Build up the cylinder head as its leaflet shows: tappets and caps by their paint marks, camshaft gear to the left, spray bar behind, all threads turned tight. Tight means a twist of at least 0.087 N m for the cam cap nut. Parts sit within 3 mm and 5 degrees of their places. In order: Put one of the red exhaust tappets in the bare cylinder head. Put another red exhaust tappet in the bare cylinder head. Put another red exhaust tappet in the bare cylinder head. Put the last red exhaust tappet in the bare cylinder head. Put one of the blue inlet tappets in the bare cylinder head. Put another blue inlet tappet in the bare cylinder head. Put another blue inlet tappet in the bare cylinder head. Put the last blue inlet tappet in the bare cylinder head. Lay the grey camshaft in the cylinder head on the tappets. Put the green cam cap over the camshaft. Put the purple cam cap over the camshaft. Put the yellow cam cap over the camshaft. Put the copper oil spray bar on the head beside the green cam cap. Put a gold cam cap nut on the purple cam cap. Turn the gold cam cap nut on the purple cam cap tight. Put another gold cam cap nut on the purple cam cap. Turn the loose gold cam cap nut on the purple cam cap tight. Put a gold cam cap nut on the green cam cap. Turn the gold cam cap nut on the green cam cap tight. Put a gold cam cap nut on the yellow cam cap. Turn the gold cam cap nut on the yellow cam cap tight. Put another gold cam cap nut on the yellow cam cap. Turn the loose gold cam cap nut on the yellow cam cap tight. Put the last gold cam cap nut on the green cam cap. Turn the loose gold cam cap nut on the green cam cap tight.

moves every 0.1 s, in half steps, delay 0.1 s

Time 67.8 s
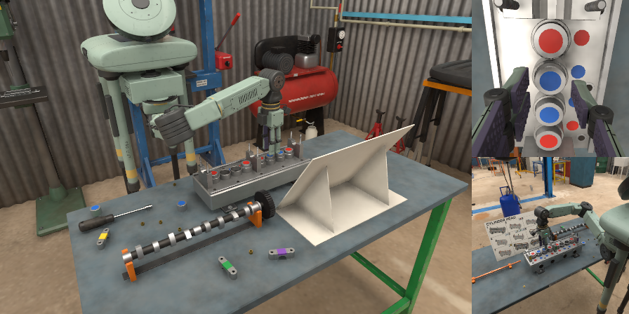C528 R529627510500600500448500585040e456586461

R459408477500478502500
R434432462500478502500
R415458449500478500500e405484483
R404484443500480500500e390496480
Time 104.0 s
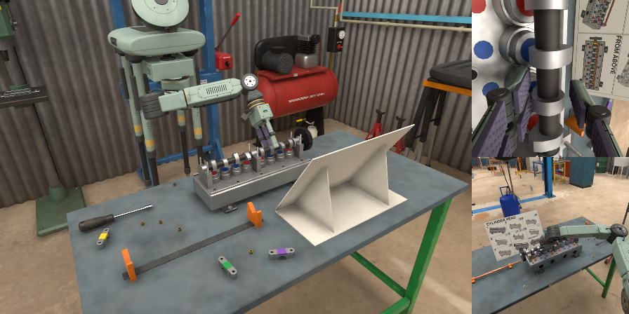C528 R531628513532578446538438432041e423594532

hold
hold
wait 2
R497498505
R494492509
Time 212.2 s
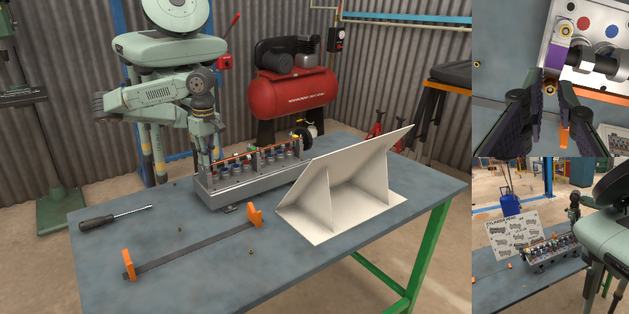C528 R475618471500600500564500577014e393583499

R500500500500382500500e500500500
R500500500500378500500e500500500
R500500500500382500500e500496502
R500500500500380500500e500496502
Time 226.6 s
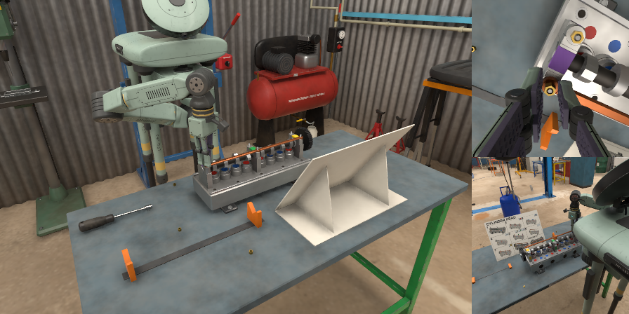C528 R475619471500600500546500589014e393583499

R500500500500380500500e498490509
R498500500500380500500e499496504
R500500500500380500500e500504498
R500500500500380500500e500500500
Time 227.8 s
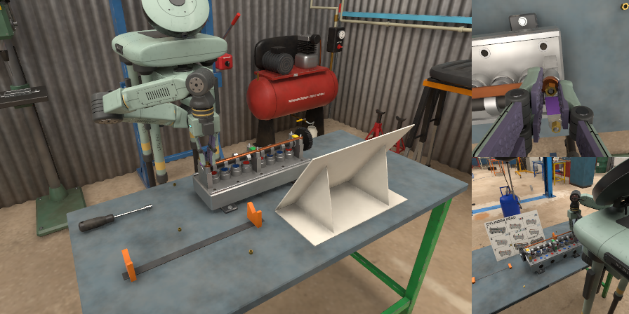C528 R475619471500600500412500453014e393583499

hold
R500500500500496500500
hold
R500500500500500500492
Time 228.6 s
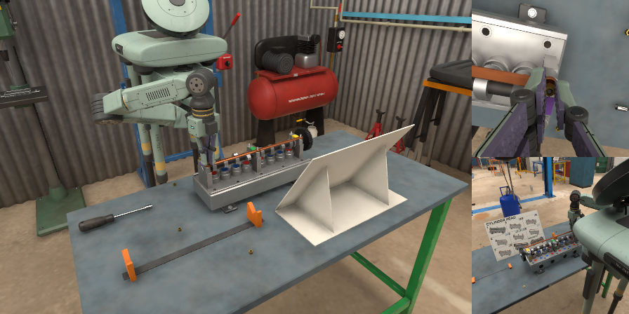C528 R475619471500600500425500434008e393584498

hold
R500500500500502500500
R500498500500524500500
R500498500500552500500
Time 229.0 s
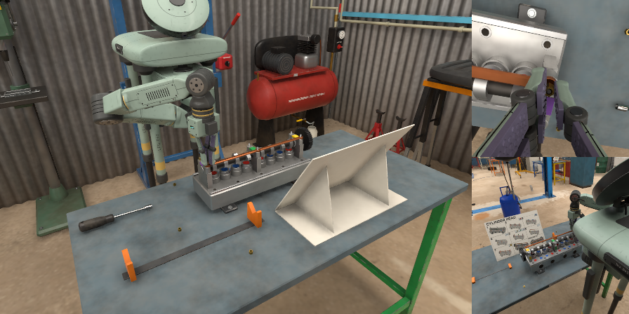C528 R475619471500600500424500435007e393584499

R500498502500584498500e496454533
R500498502500604498500e497466525
R500498502500616500500e500484510
R500498502500618500500e501492504
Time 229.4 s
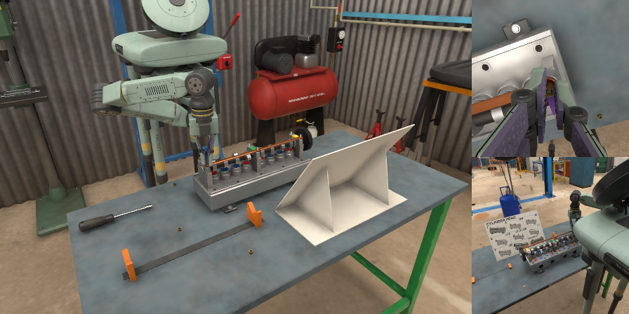C528 R475619471500600500400500493007e393578503

R500498502500618500500e500496502
R500498502500620500500e499506496
R502498502500618500500e501504496
R502498502500622500500e500496502
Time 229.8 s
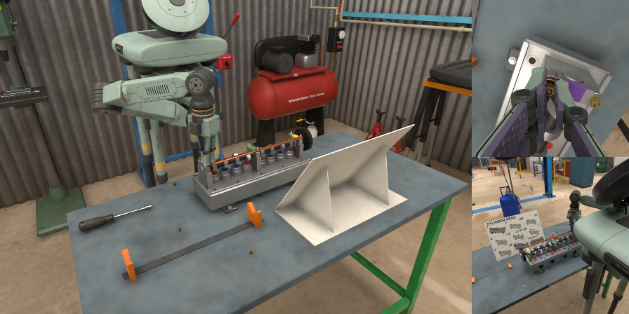C528 R475619471500600500429500571007e393577503

R502498500500618498500e500498502
R502498500500618498500e500500500
R502498500498618500500e499504496
R502498500498618500500e502498500
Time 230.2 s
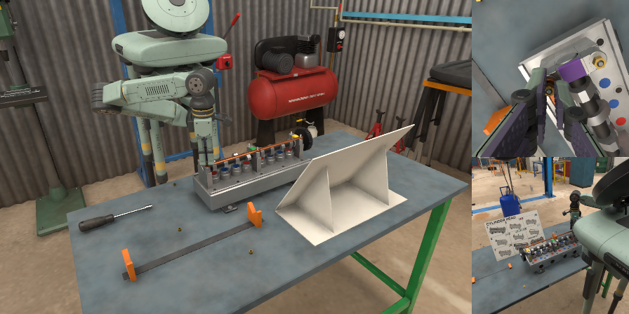C528 R475619472500600500508500600007e393577503

R502498500500618500500e500498502
R502498500500622498500e500500500
R502498500500620500500e499504496
R500498500500620500500e500498500
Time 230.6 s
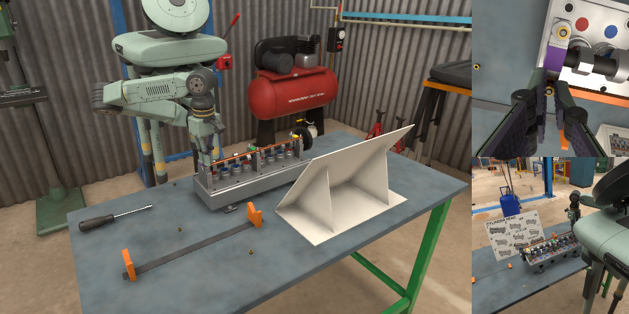C528 R475619471500600500580500560007e393577503

R500498498500620500500e500500500
R500498500500620500500e500502500
R500498500500620500500e500496502
R500498500500620500500e500496502
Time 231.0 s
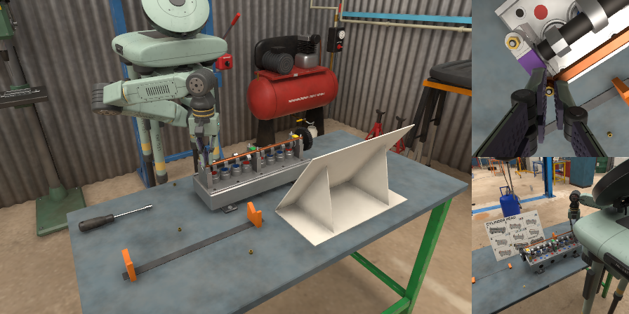C528 R475619471500600500598500478007e393577503

R500498500500618500500e500502498
R500498500500618500500e499508496
R500498500500602500500e500498502
R500498500500584500500e501492504
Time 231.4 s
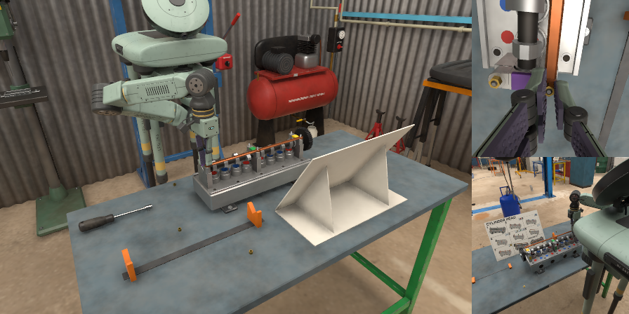C528 R475619471500600500549500413007e393578503

R500498500500552500500
R500498500500522500500e500500500
hold
hold
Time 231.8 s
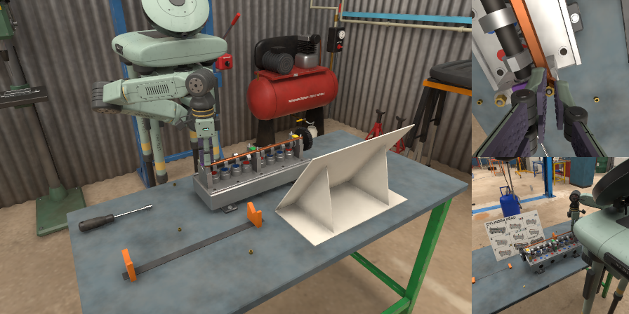C528 R475619471500600500519500402007e393576504

R500498500500500500508
hold
hold
hold
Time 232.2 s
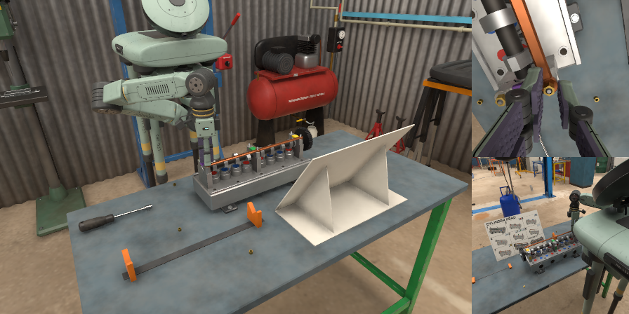C528 R475619471500600500519500402015e393577503

R500500500500498500500
R500500502500476500500
R500500502500448500500
R500500502500418500500
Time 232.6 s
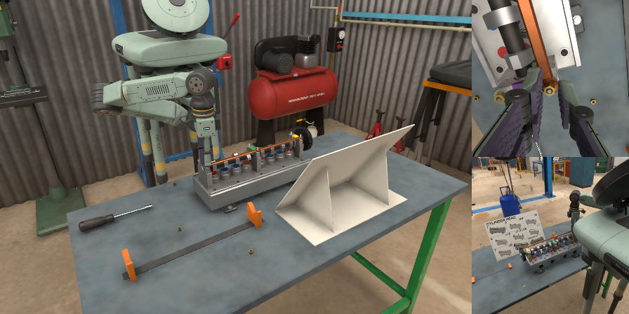C528 R475619471500600500530500405015e393578503

R500500500500394500500e502530479
R500500500500382500500e499506496
R500500500500382502500e500494502
R498500500500380502500e502502498
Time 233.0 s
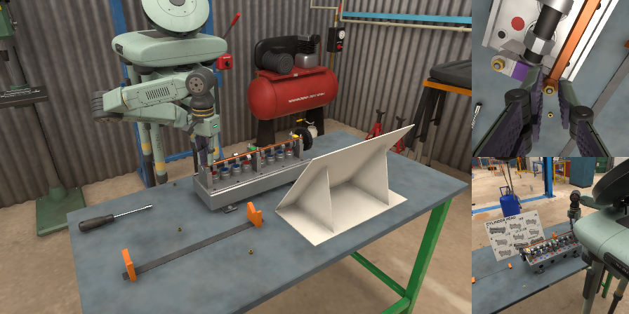C528 R475619471500600500587500451015e393583500

R500500500500380500500e500502500
R500500500500382500500e498498502
R500500500500380500500e500504498
R500500500500380500500e500504498
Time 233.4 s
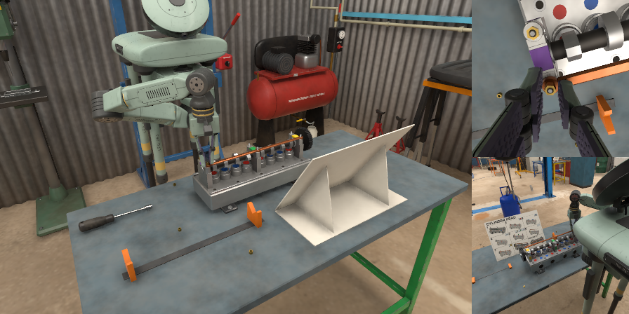C528 R475618471500600500594500533015e393583500

R500500500500380500500e498498502
R500500500500382500500e500500500
R500500500500380500500e502504498
R500500500500378500500e500500500
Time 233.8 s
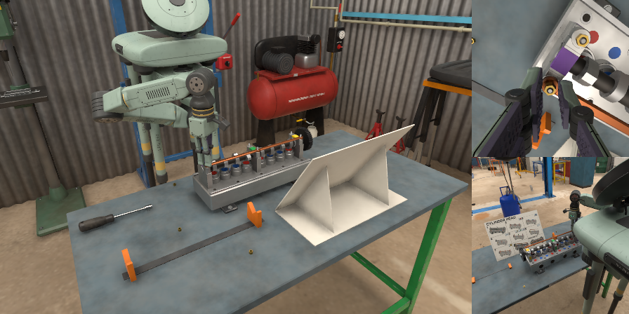C528 R475619471500600500536500593015e393583499

R500500500500382500500e499490506
R500500500500382500500e500496502
R500500500500382500500e502502498
R500500500500378500500e500500500
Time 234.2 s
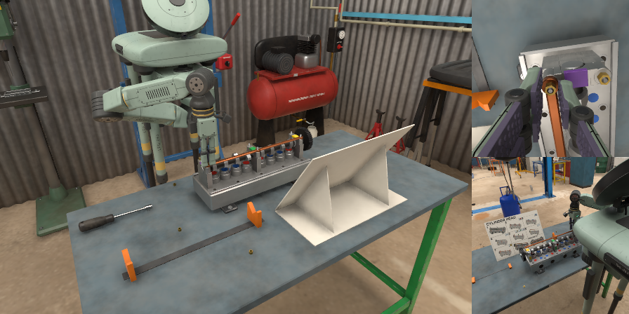C528 R475619471500600500454500589015e393583500

R500500500500378502500e500498500
R500500500500382502500e501504496
R500500500500382500500e500502500
R500500500500380500500e498500502
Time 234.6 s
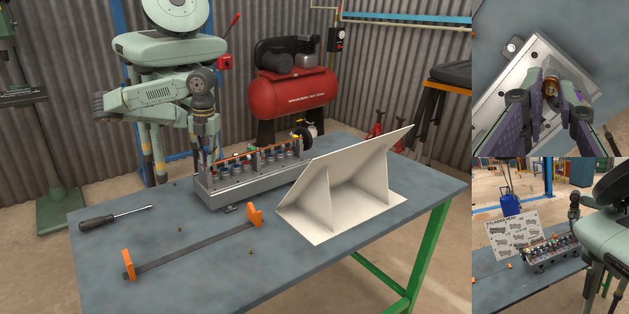C528 R475619471500600500403500523015e393583499

R500500500500380500500e500504498
R500500500500396500500e500498500
R498500498500418500500e500502500
R498500498500450500500
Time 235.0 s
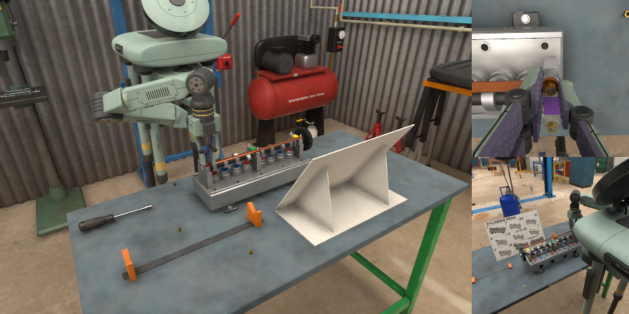C528 R475619471500600500415500447015e393583499

R500500498500478500500
hold
hold
R500500500500500500485
hold
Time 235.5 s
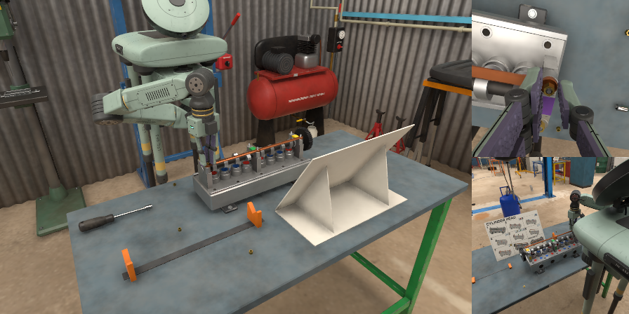C528 R475619471500600500425500434015e393585499

hold
hold
hold
hold
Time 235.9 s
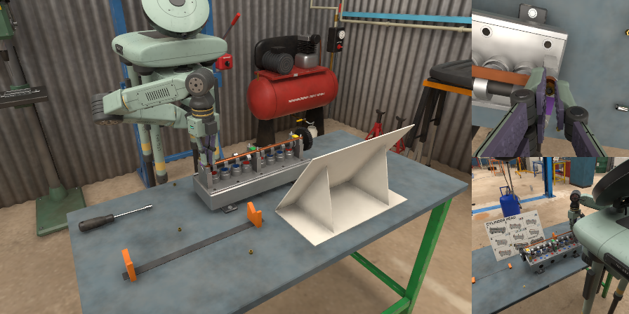C528 R475619471500600500425500434007e393585499

hold
hold
R500500500500502500500
R500500500500522500500
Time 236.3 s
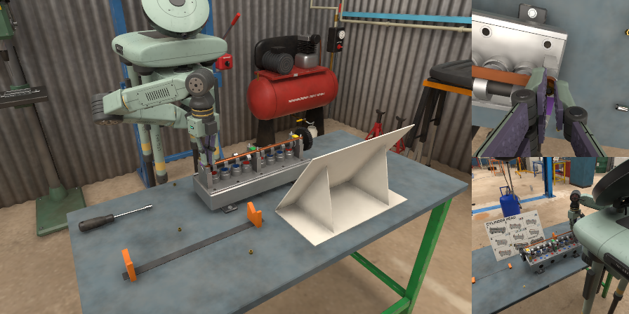C528 R475619471500600500425500434006e393585499

R500500502500550500500
R500500502500580500500e498452531
R500500502500600500500e498464523
R500500502500612500500e500484510
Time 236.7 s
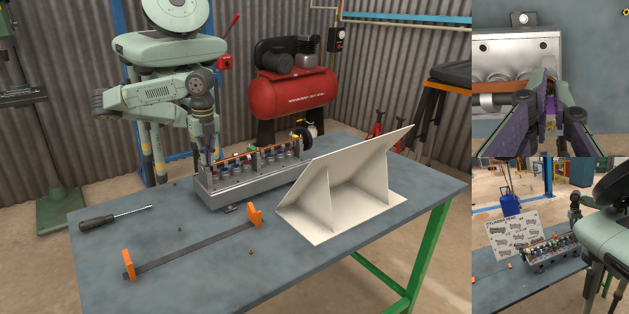C528 R475619471500600500408500462006e393579502

R500500502500614500500e500498502
R500500502500614500500e500504498
R502500502500612500500e500498500
R502500502500614500500e501492504
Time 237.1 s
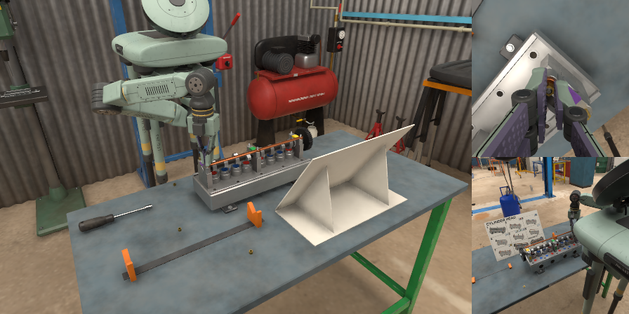C528 R475619471500600500409500541006e393578503

R502500502500616500500e500496502
R502500500498616500500e499506496
R502500500498616500500e499506496
R502500500500614500500e500500500
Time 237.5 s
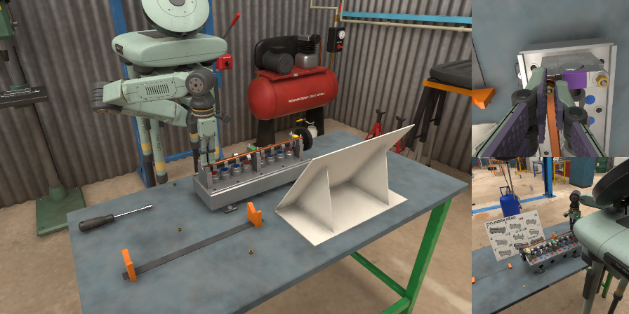C528 R475619472500600500469500595006e393577503

R502500500500616498500e500502500
R502500500498616500500e498496502
R500500500498614500500e501494504
R500500500500616500500e500498500
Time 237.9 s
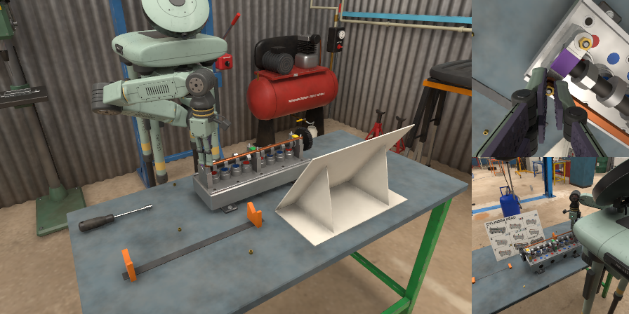C528 R475619472500600500548500588006e393577503

R500500498500614500500e499506496
R500500500500616500500e499506496
R500500500500614500500e500500500
R500500500500598500500e499506496
